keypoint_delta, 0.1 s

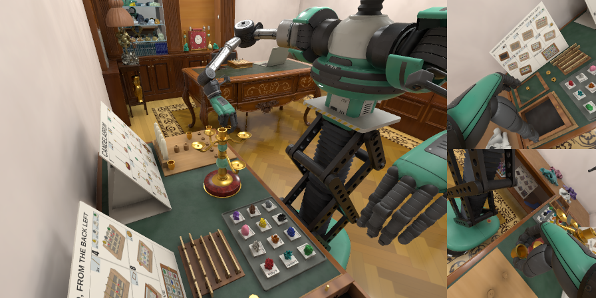R 16 431 846, 0 100 1, 70 1 -71, 21, tips 15 31 124, 24 67 125, 6 66 125, -9 41 58, -21 40 52. L 263 265 242, 1 100 -1, 91 0 41, 96, tips 15 12 123, 21 -106 124, 4 -106 125, -13 -107 122, -28 -104 102. Base. Camera 579, 0 53 85, 100 0 0

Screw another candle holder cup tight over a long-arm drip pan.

R512460458511501486492500510t502516495i499492498m500492497r499501499l500501499 L500499500500501500500501500
